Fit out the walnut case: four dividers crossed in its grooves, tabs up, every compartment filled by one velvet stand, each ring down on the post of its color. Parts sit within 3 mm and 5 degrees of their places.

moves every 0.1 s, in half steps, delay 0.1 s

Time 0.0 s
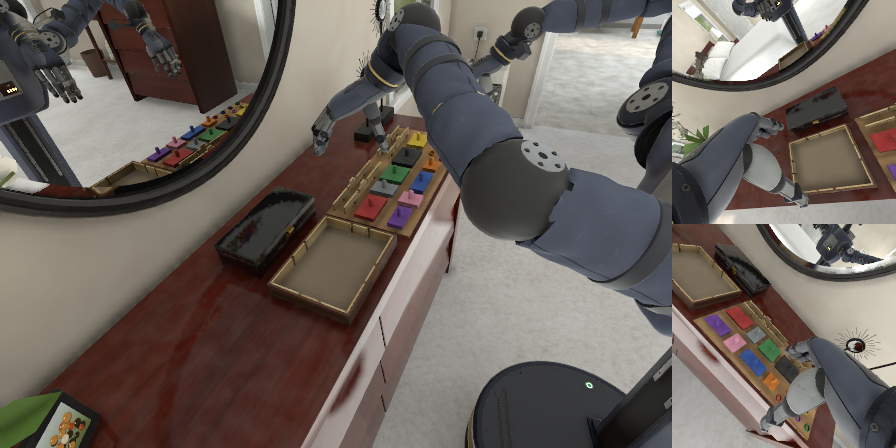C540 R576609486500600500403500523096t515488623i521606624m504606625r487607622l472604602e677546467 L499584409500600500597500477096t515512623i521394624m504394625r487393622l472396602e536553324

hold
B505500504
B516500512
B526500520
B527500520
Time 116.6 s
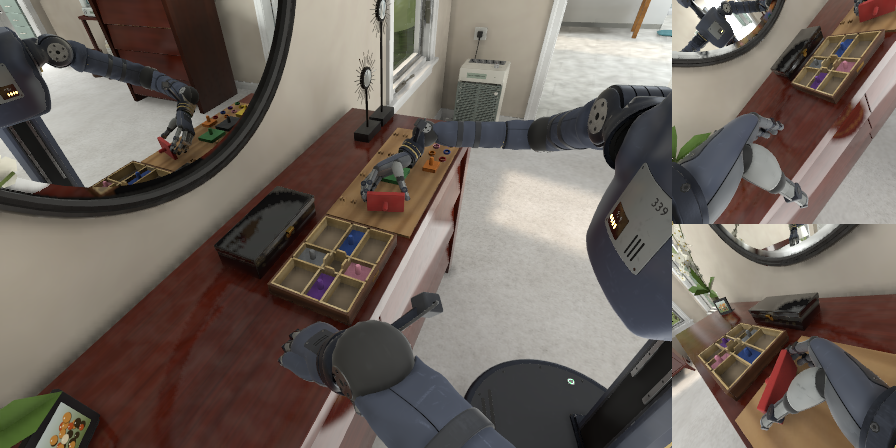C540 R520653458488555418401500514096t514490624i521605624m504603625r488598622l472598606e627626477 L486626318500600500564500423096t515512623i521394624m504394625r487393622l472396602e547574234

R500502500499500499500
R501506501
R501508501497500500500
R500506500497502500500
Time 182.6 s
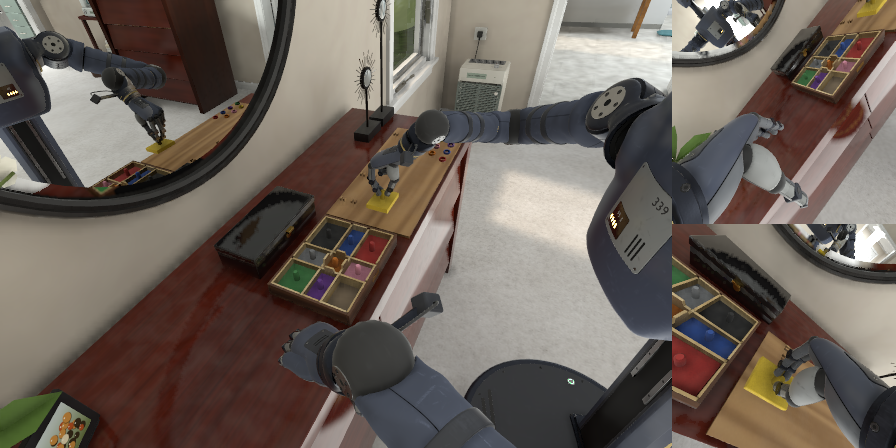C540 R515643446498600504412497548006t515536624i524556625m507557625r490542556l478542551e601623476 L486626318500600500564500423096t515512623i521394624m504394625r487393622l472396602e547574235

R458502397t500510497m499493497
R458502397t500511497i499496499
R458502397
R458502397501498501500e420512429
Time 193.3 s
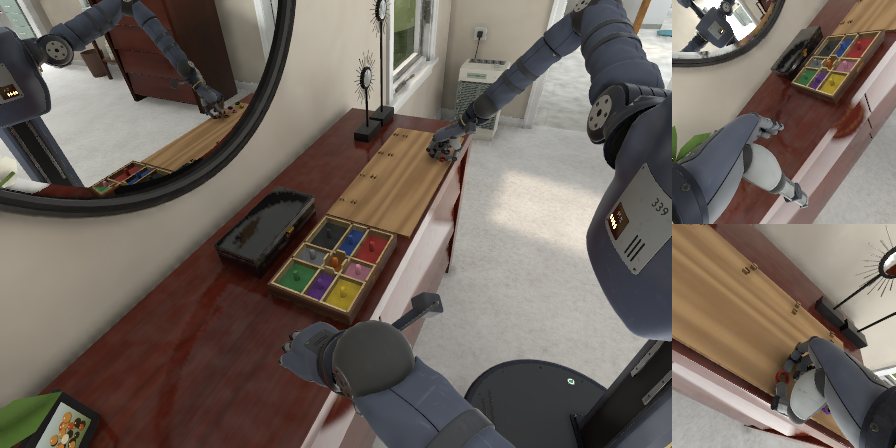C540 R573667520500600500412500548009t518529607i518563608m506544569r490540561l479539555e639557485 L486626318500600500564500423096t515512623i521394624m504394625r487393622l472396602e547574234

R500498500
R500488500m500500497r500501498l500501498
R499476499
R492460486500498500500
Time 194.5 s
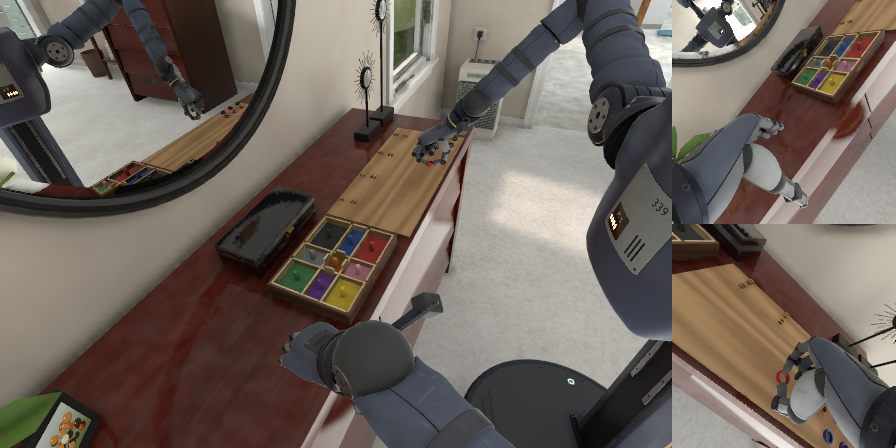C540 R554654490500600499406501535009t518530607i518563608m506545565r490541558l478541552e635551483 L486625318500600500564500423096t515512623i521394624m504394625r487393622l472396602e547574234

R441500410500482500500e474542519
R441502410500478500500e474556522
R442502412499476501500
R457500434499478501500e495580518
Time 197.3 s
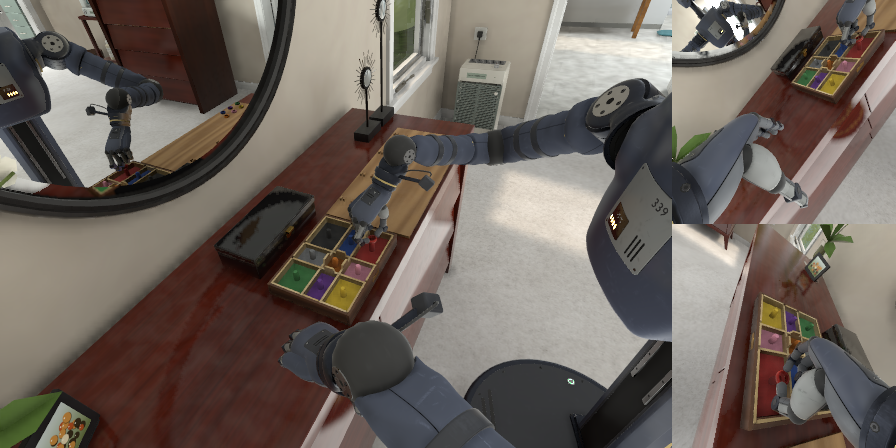C540 R507656418501600500420500440009t518530607i518563609m506545565r490541558l478541552e592629469 L486626318500600500564500423096t515512623i521394624m504394625r487393622l472396602e547574234

R500514500
R500518500
R501522499501500501500
R501524499
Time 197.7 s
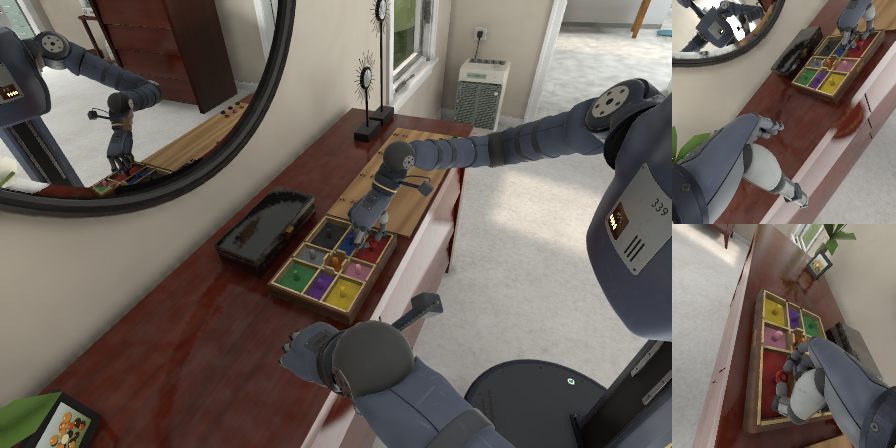C540 R507660418500600500420500440009t518530607i518563609m506545565r490541558l478541552e593630468 L486626318500600500564500423096t515512623i521394624m504394625r487393622l472396602e547574234

R500520500
R500514500
hold
hold
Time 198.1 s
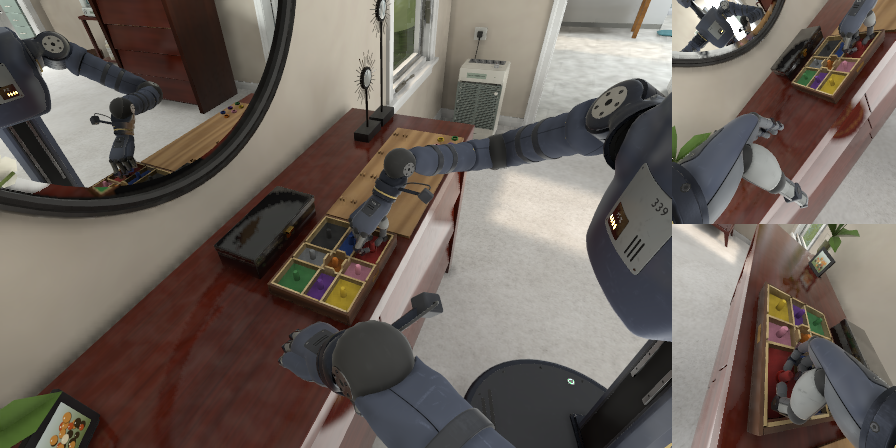C540 R507663418500600500420500440009t518530607i518563608m506545565r490541558l478541552e594631468 L486626318500600500564500423096t515512623i521394624m504394625r487393622l472396602e547574234

R500498500t500502499r500501500
Rt500501500i500498499
R500496500t500499500i500501500r500499500
R500492500t500498500i500502500r500499500
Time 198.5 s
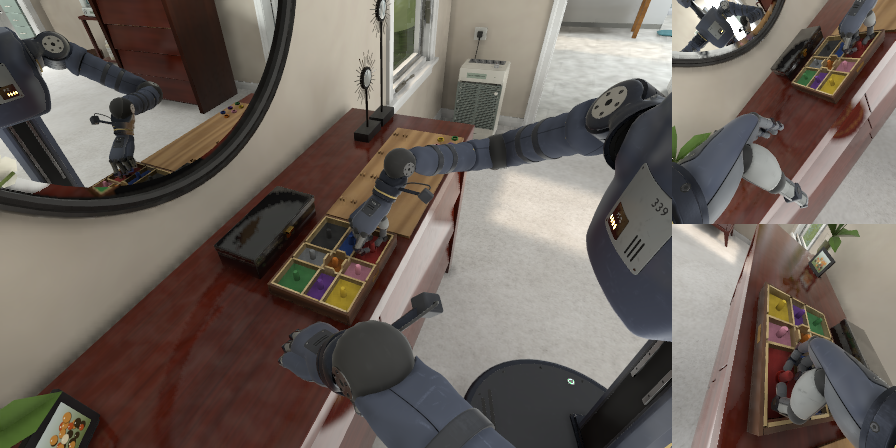C540 R507663417500600500420500440010t518529607i518563608m506545565r490542558l478541552e594631468 L486626318500600500564500423096t515512623i521394624m504394625r487393622l472396602e547574234

R500480500t500496500i500504500
R501464504t499495500i499506500m500499504r500500502l500499502
R508446514500504500500t499497500m500500506r500498503l500499504
R517438530500510500500i499503499m500499507r500499506l500499503
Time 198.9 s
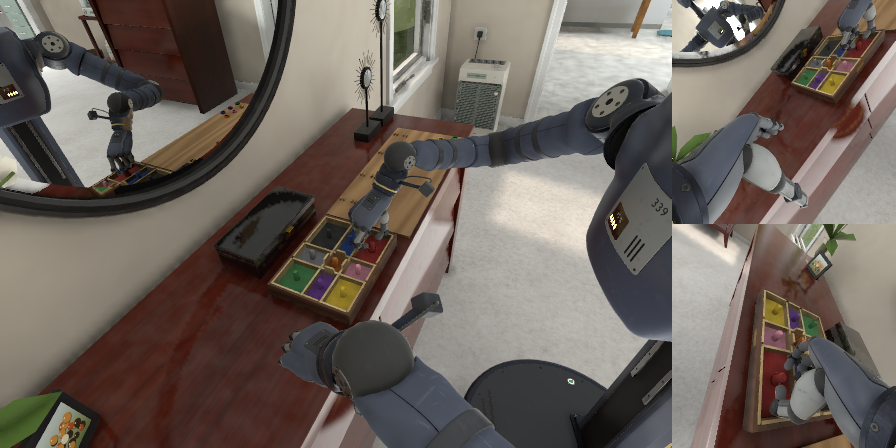C540 R507655419500600500419500441017t517524607i517569608m506544568r490540560l478540554e593628470 L486626318500600500564500423096t515512623i521394624m504394625r487393622l472396602e547574234

R532456560499522499500m500500505
R547482588499532499500m500500503r500501503l500500502
R555500599500534500500m500500502r500500502l500500503
R556506601500534500500r500500502l501500502
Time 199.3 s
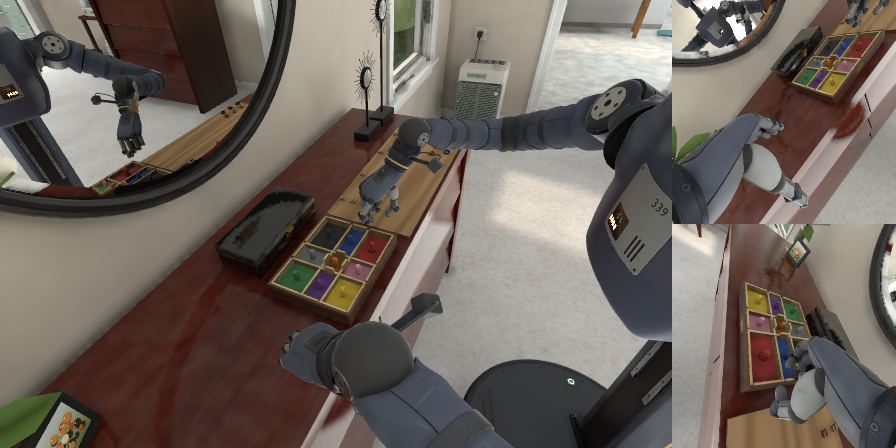C540 R516650436500600500409500459018t517524607i517570608m506544574r490540565l478540557e608621479 L486626318500600500564500423096t515512623i521394624m504394625r487393622l472396602e547574234

R553508601500536500500l501500502
R552510599500536500500
R552510596500536500500
R552508594499534499500l500499501
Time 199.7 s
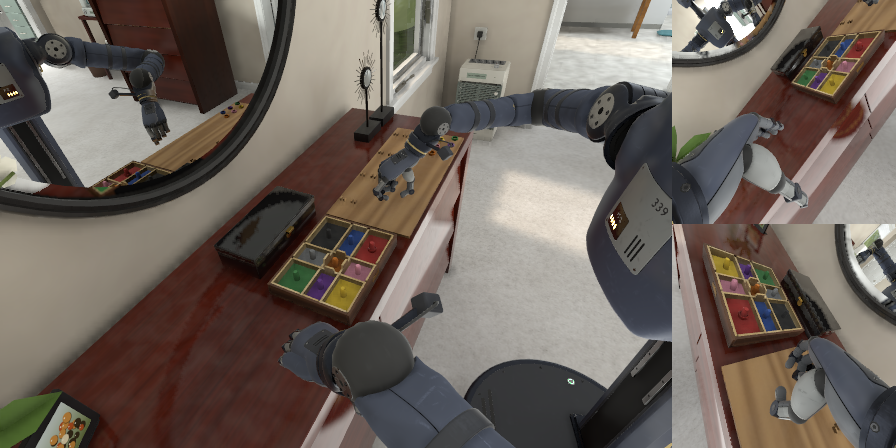C540 R528652457500600499401499485018t517524607i517570608m506543574r490540566l479540559e628605487 L486626318500600500564500423096t515512623i521394624m504394625r487393622l472396602e547574234

R544506582501528499500
R536506570501524499500e498316510
R535506566500524500500e487338495
R541504579500528500500
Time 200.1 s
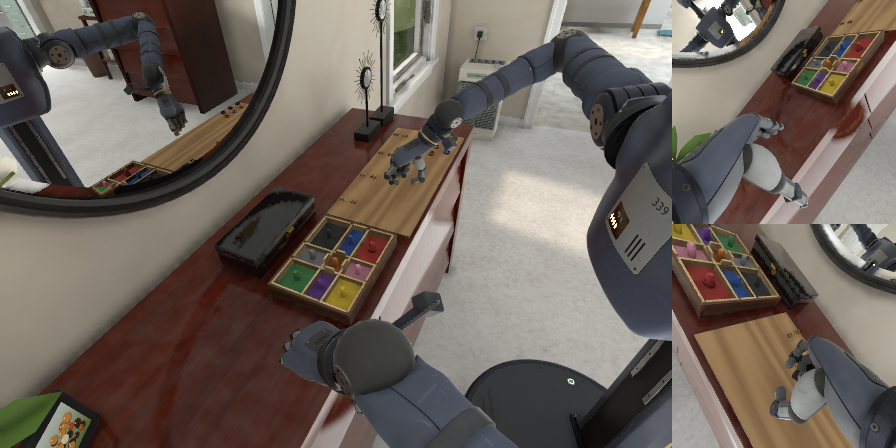C540 R536653474500600500400500505018t517524607i517570608m506543574r490540566l478539560e631570489 L486626318500600500564500423096t515512623i521394624m504394625r487393622l472396602e547574234

R552506594500534500500
R558506602500536500500
R555508602500536500500
R553510601501536499500
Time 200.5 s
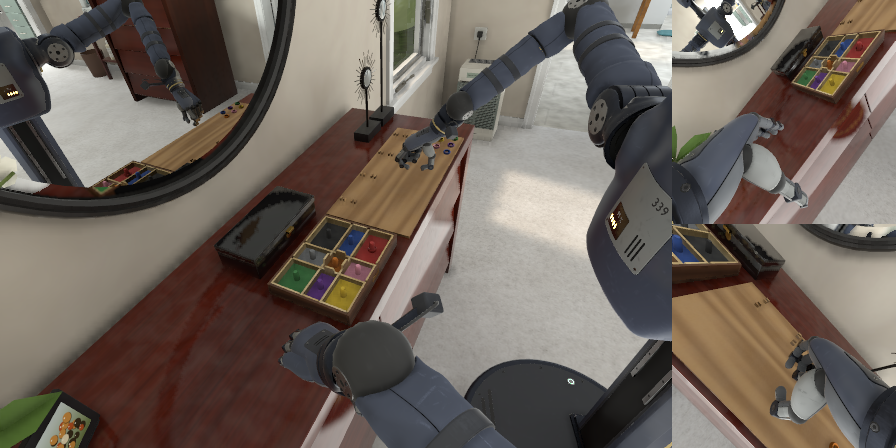C540 R548655494499600499405500531018t517524607i517570608m506543574r490540566l478539560e634557485 L486625318500600500564500423096t515512623i521394624m504394625r487393622l472396602e547574234

R553510601501536499500
R553508601500536500500
R552508599500536500500
R549506591500532500500
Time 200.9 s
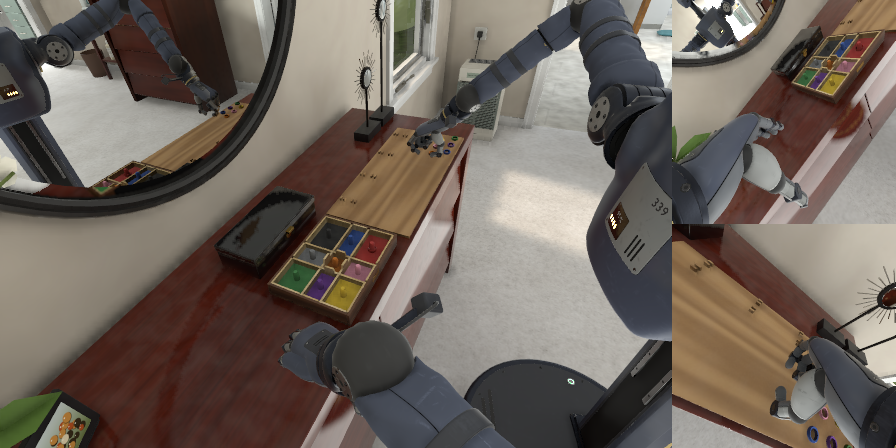C540 R559657516499600499417500555018t517524607i517570608m506543574r490540566l478539560e636555484 L486625318500600500564500423096t515512623i521394624m504394625r487393622l472396602e547574234

R543506578501528499500
R531504559501522499500
R520504539500514500500
R509500522500506500500
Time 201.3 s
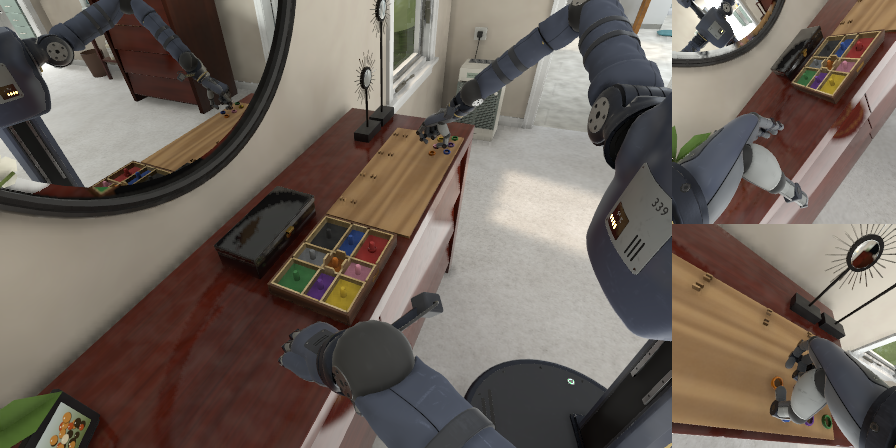C540 R566658529499600499427500568018t517524607i517570608m506543574r490540566l478539560e636555485 L486626318500600500564500423096t515512623i521394624m504394625r487393622l472396602e547574234

R504500507501502499500
hold
R500500500
hold
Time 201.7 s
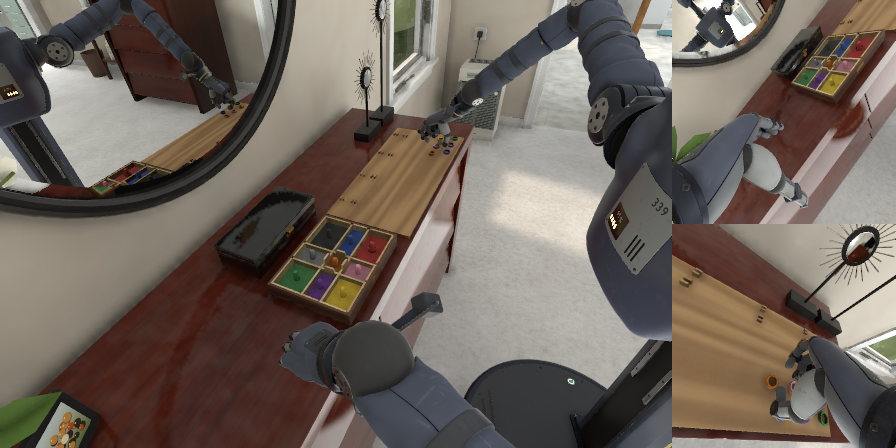C540 R567658530499600499427500569018t517524607i517570608m506543574r490540566l478539560e635555485 L486626318500600500564500423096t515512623i521394624m504394625r487393622l472396602e547574234

hold
R499520499
R499540499
R497544500
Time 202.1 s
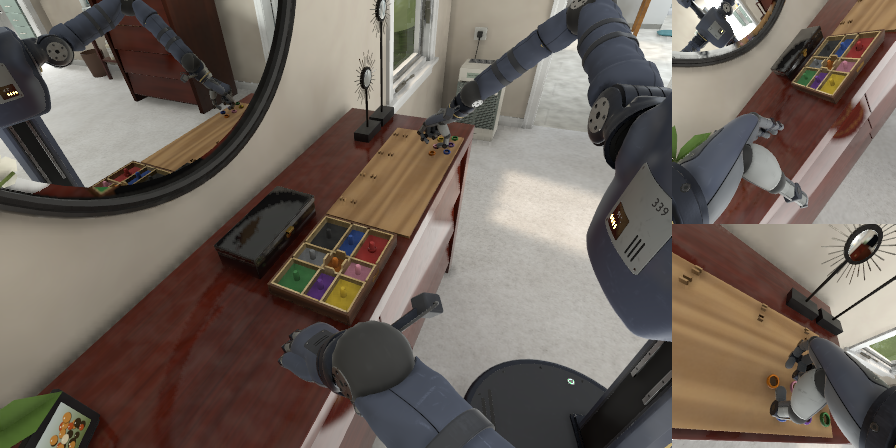C540 R567662530500600499427500569018t517524607i517570608m506543574r490540566l478539560e636560486 L486626318500600500564500423096t515512623i521394624m504394625r487393622l472396602e547574234

R499536501
R500520500
hold
hold
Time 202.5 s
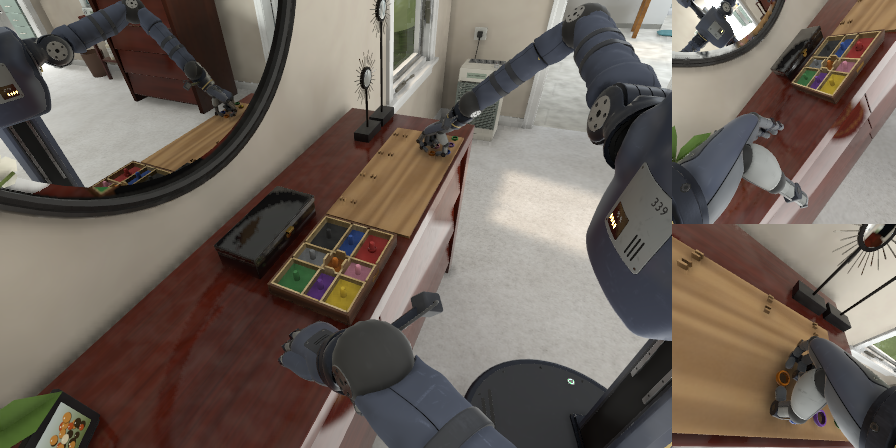C540 R566667530500600500427500569018t517524607i517570608m506543574r490540566l478539560e636564487 L486626318500600500564500423096t515512623i521394624m504394625r487393622l472396602e547574234

Rt501504499i501496500
Rt501505499i501495500
hold
Rt500502500i500495500
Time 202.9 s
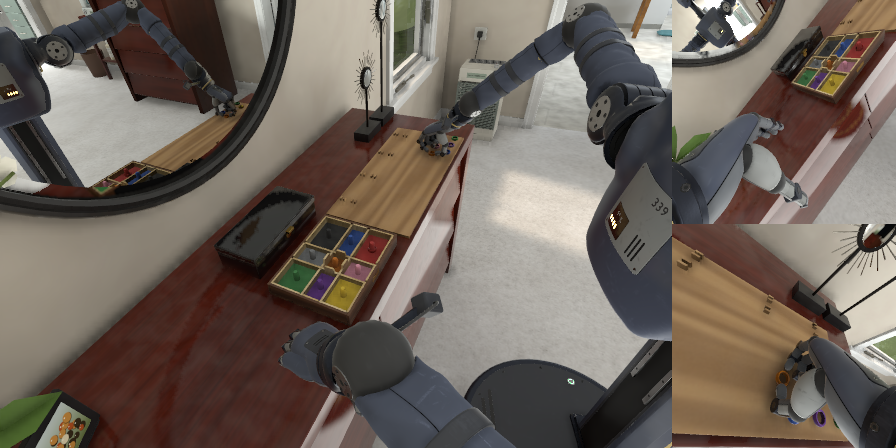C540 R566667530500600500427500569011t518528606i518566608m506543574r490540566l478539560e636564487 L486626318500600500564500423096t515512623i521394624m504394625r487393622l472396602e547574234

Ri500495500
Rt500502500i500495500
Rt500499500i500499500
Rt500502499i500498499m500500498r500501498l501501498
Rt500503498i501497498m500500497r500500497
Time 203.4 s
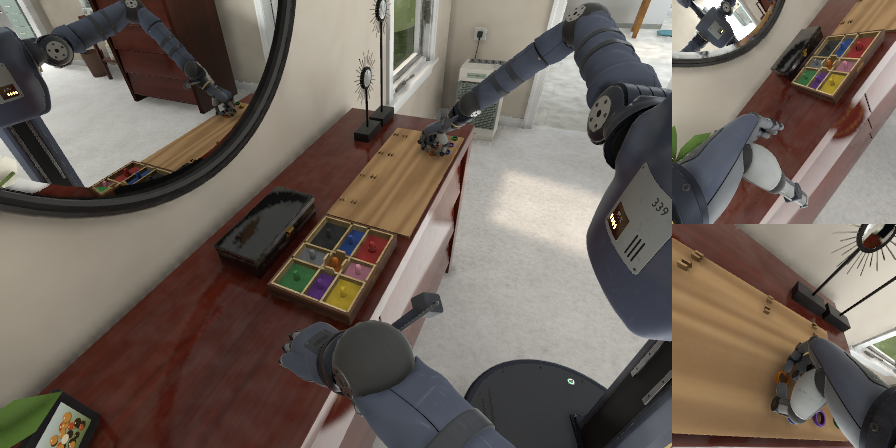C540 R566667530500600500427500569010t517529606i518562608m506543574r490540566l479539559e636564487 L486626318500600500564500423096t515512623i521394624m504394625r487393622l472396602e547574234

Rt500505498i501496498m500500497r500500497l501500497
R500502500i501495498m500500497r500500497l500500497
Rt500503499m500500497r500500497
Rm500500497r500500497l500500498
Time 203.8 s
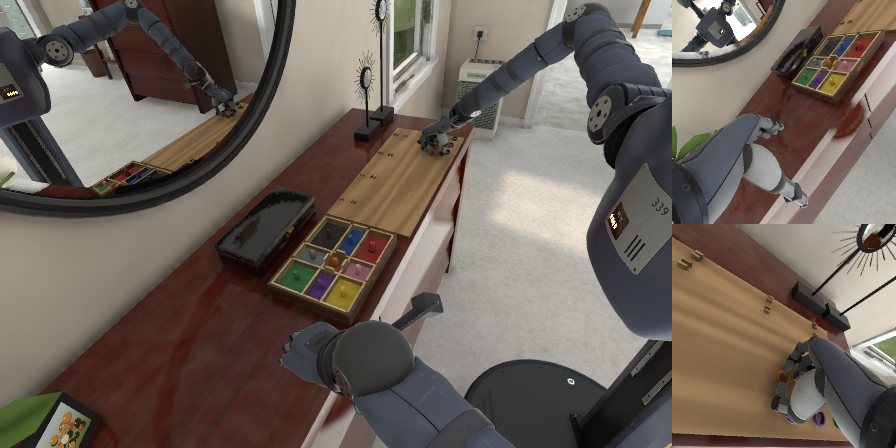C540 R566667530499600500427500569009t518530606i518563608m506544569r490540562l479540556e636564487 L486626318500600500564500423096t515512623i521394624m504394625r487393622l472396602e547574234

R500500500t500502499i500496498m500500497r500501497l500501498
R500490500i500495498
R497476497t500503498i501495498m500501498l500501499
R491458487r500501499
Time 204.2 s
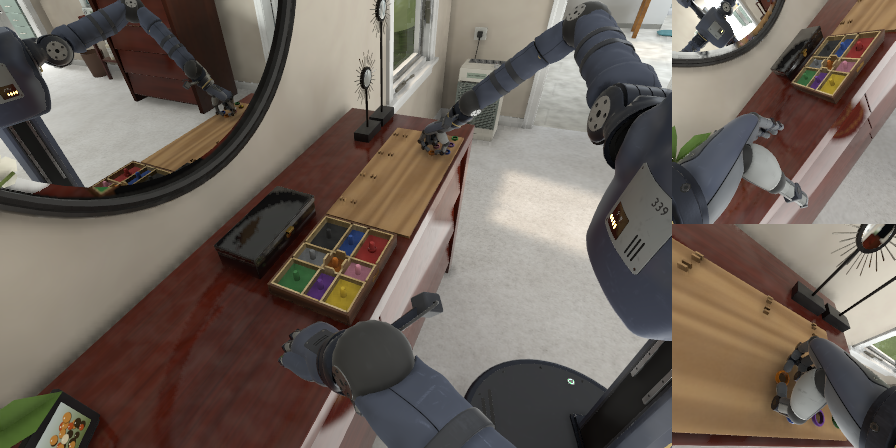C540 R566665530500600500427500569009t518530607i518563608m506544566r490541559l478541554e636562486 L486626318500600500564500423096t515512623i521394624m504394625r487393622l472396602e547574234

R481450468501498499500
R466456447501494499500
R453468429500492500500
R446480419499490501500
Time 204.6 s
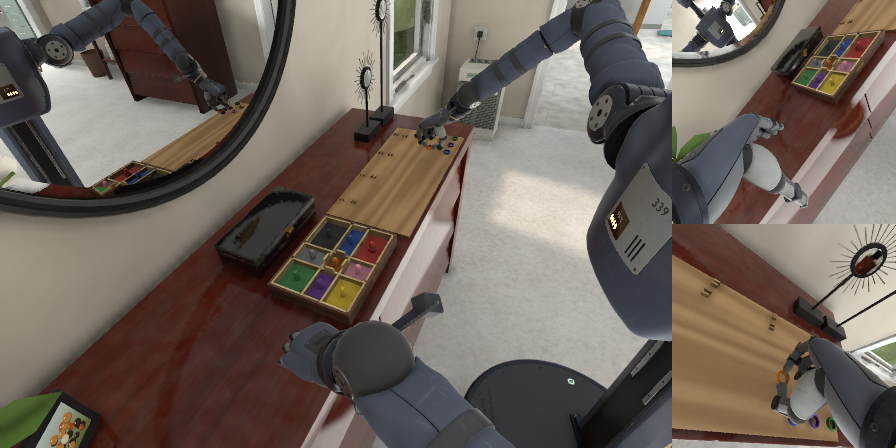C540 R559655520500600500425500566009t518530607i518563608m506545566r490542558l478541553e638558485 L486626318500600500564500423096t515512623i521394624m504394625r487393622l472396602e547574234

R443490413499490499500
R442498412499490499500l500500499
R441500410499490501500m500500499r500501499
R441500410499488501500
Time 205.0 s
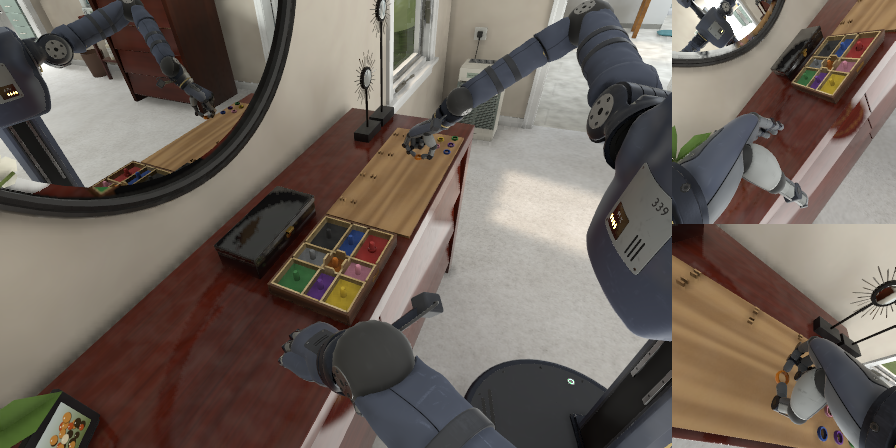C540 R547654501500600500420500560009t518530607i518563608m506545565r490542558l478541553e637566487 L486626318500600500564500423096t515512623i521394624m504394625r487393622l472396602e547574234

R441500410500488500500
R441502410500488500500
R439502412500486500500
R439500412500482500500
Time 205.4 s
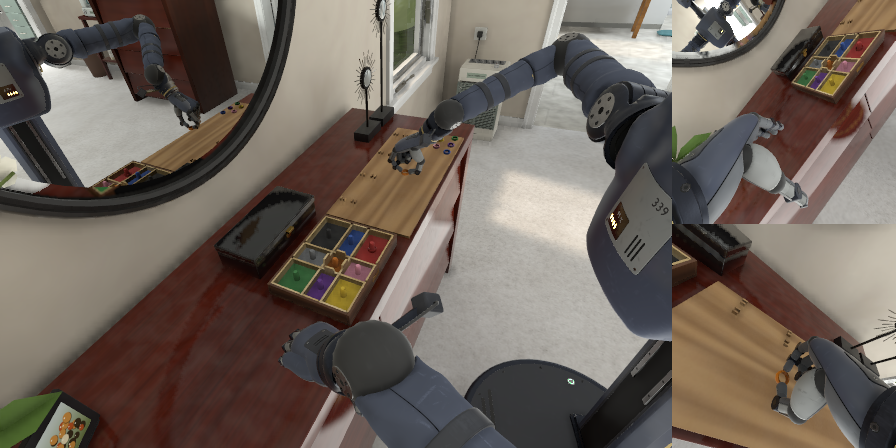C540 R534654482500600500415500553009t518530607i518563608m506545565r490542557l478541552e631586489 L486625318500600500564500423096t515512623i521394624m504394625r487393622l472396602e547574234

R441500410500478500500
R441500410500476500500
R441500410500474500500
R441502410500470500500
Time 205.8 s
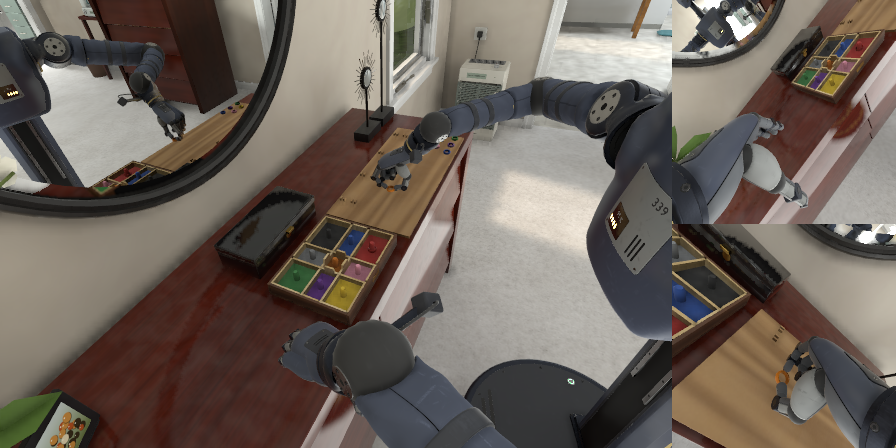C540 R521654462501600500407501537009t518530607i518563608m506545565r490542557l478541552e618608486 L486625318500600500564500423096t515512623i521394624m504394625r487393622l472396602e547574234

R441502410499466501500
R442500412500464503500
R443500413501464501500
R446500416500464500500
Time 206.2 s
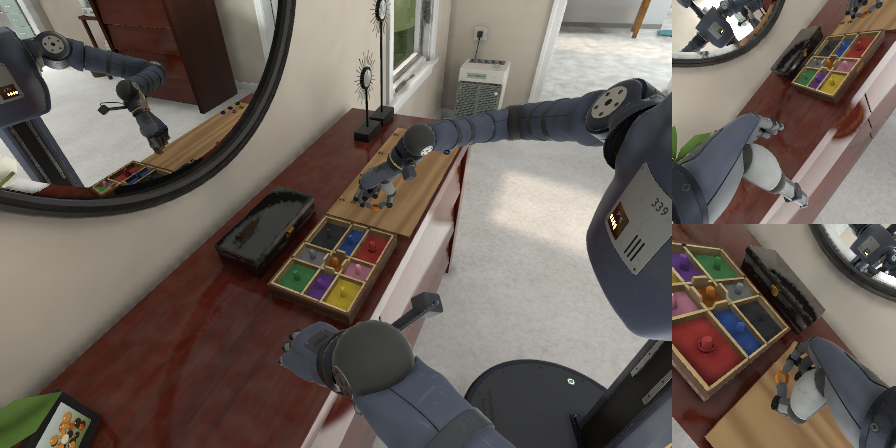C540 R508655443500600500401500511009t518530607i518563608m506545565r490542557l478541552e603619478 L486625318500600500564500423096t515512623i521394624m504394625r487393622l472396602e547574234

R446500419500464500500
R446500419499462501500
R446500419499462501500
R446500419499464501500
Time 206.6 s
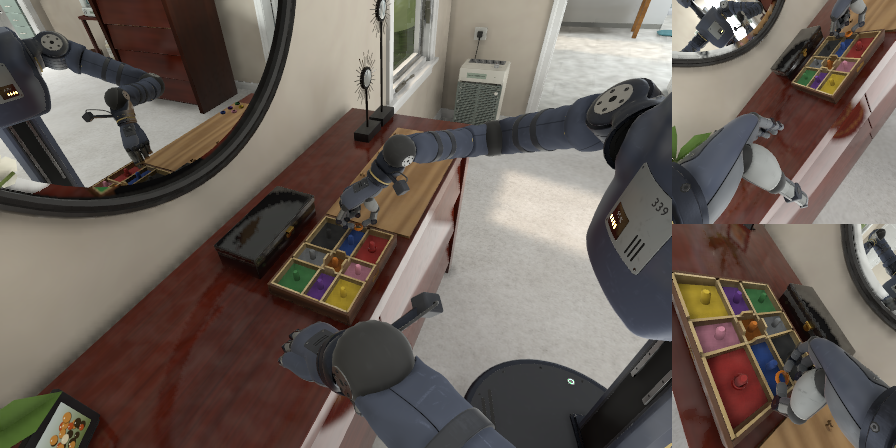C540 R496655425501600500401501483009t518530607i518563608m506545565r490542557l478541552e588624470 L486626318500600500564500423096t515512623i521394624m504394625r487393622l472396602e547574234

R447500420500464500500
R454500431500468500500
R462498442500474503500
R474500458500482503500
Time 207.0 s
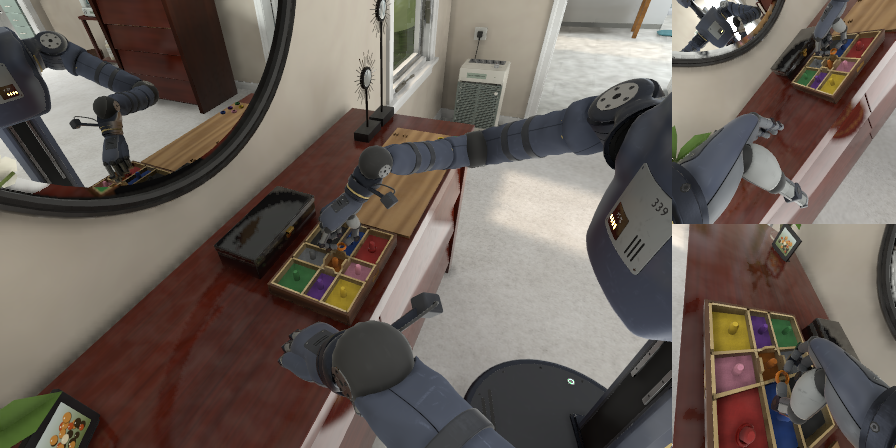C540 R486655410501600500408501460009t518530607i518563608m506545565r490542557l478541552e575624460 L486626318500600500564500423096t515512623i521394624m504394625r487393622l472396602e547574234

R482500473499488501500
R491500487
hold
R501498501500500500500
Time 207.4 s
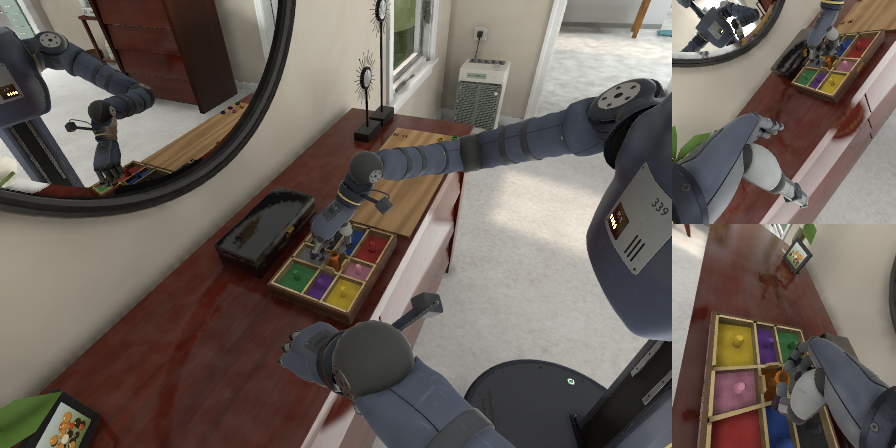C540 R484655406500600500411500455009t518530607i518563608m506545565r490542557l478541552e572624457 L486626318500600500564500423096t515512623i521394624m504394625r487393622l472396602e547574234

hold
R500500500
R501504499
R503508500
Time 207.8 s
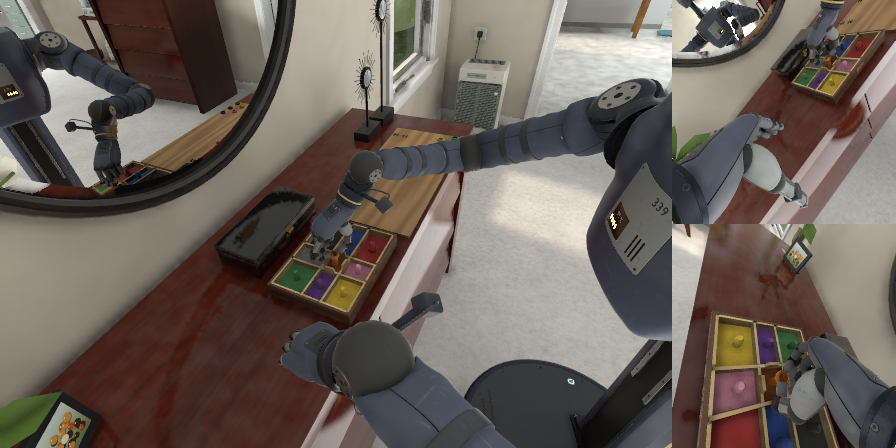C540 R484655406500600500411500455009t518530607i518563608m506545565r490542557l478541552e572624458 L486626318500600500564500423096t515512623i521394624m504394625r487393622l472396602e547574234

R504508502
R501508501
R500510500
R500512500
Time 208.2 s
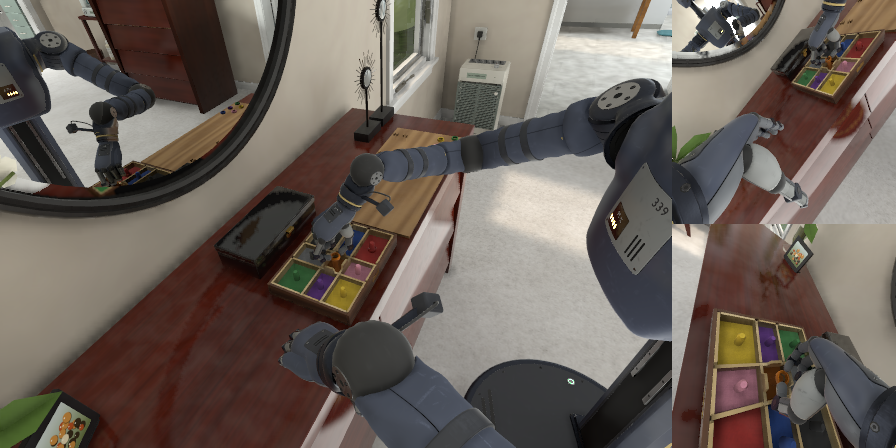C540 R484657406500600500411500455009t518530607i518563608m506545565r490542557l478541552e573625458 L486626318500600500564500423096t515512623i521394624m504394625r487393622l472396602e547574234

R501510499
R500506500
R500502500
hold
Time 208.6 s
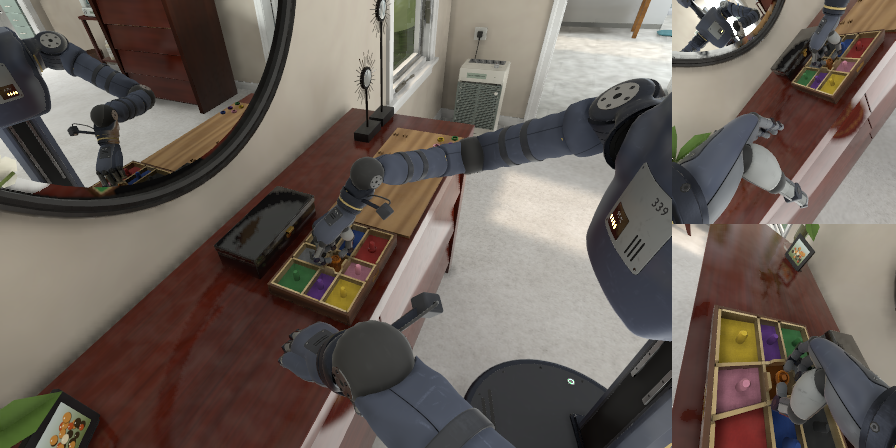C540 R484659406500600500411500455009t518530607i518563608m506545565r490542557l478541552e573626457 L486626318500600500564500423096t515512623i521394624m504394625r487393622l472396602e547574234

hold
R500498500t500502499i500497499
R500496500t499500500i500499500
Rt500498500i500502500
R500494500t500496501i500503500
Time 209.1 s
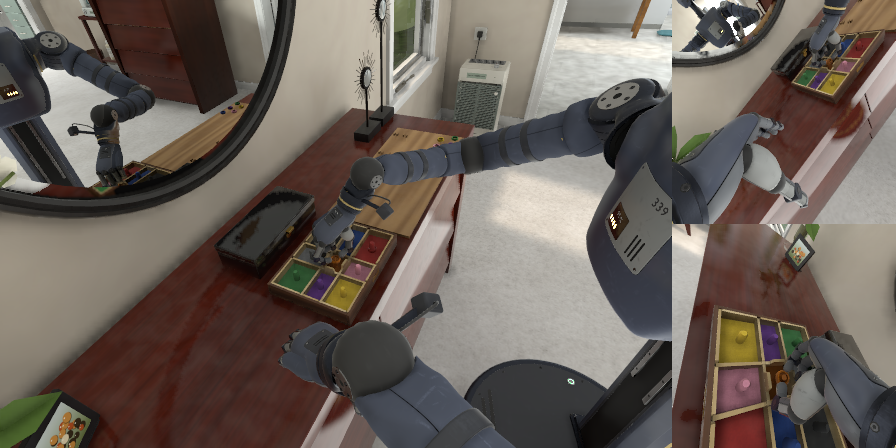C540 R484658406500600500411500455010t517529607i518563608m506545565r490542557l478541552e573625457 L486626318500600500564500423096t515512623i521394624m504394625r487393622l472396602e547574234

R501480501t500495500i500506500m500500501r500500501l500500501
R504466504i499505500m500499505r500498503l501498503
R522462526501506499500i499503499m500500506r500497504l501498503
R539466551501512499500m500500506r500498504l501498503
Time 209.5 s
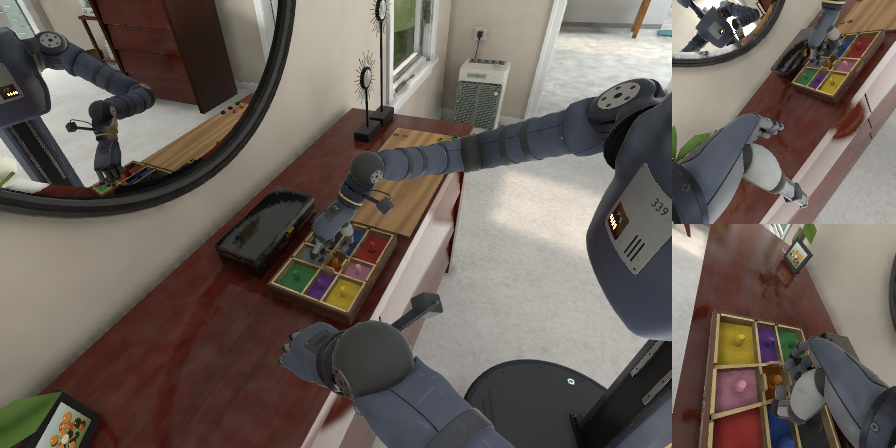C540 R485653407500600500410500455017t517524607i517569608m506544568r490541560l479539555e573623460 L486626318500600500564500423096t515512623i521394624m504394625r487393622l472396602e547574234

R556480574500516500500m500500504r500499503l500500502
R567494586500518500500m500499503l500500502e580484565
R569502591499520499500r500500502l500500502
R568506590499520499500m500500501
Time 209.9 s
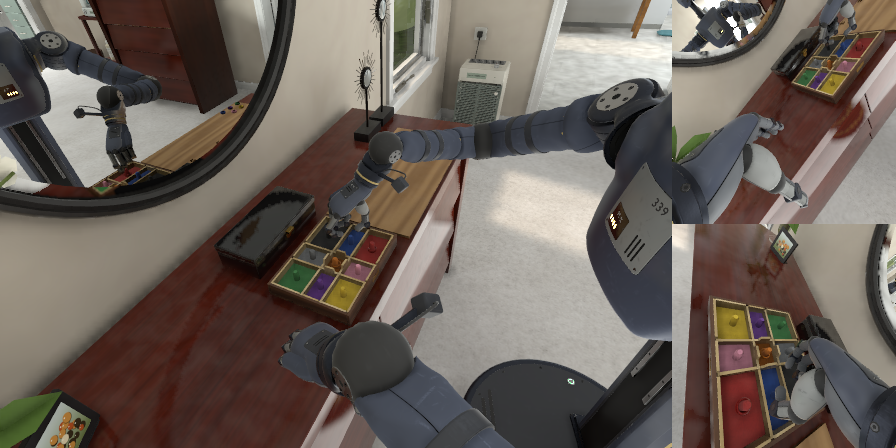C540 R498650423500600500406500467017t517524607i517569608m506543573r490539563l479539557e590620473 L486625318500600500564500423096t515512623i521394624m504394625r487393622l472396602e547574234

R568508590500520500500r500500502l500500502
R568506590500520500500
R569506591500520500500r500501501
R569508591499520499500
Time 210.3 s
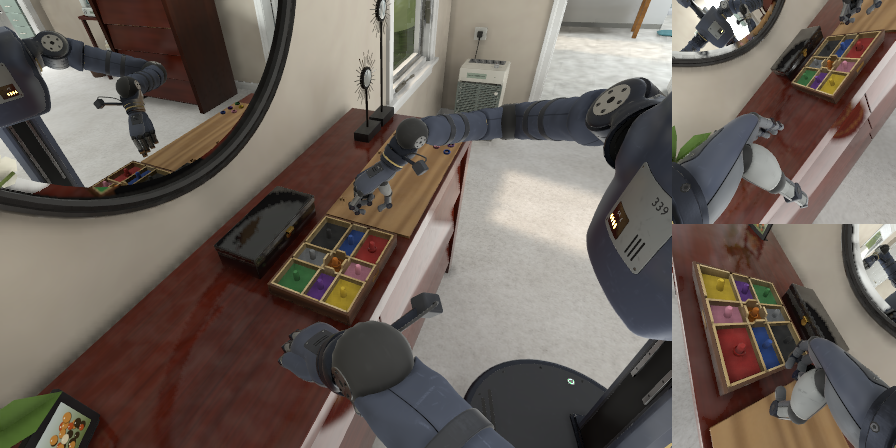C540 R512651443500600500402500482018t517524607i517570608m506543574r490539565l478538560e611612483 L486626318500600500564500423096t515512623i521394624m504394625r487393622l472396602e547574234

R569508589499520499500
R569506589500520500500
R568506590501520499500
R568506590501520499500
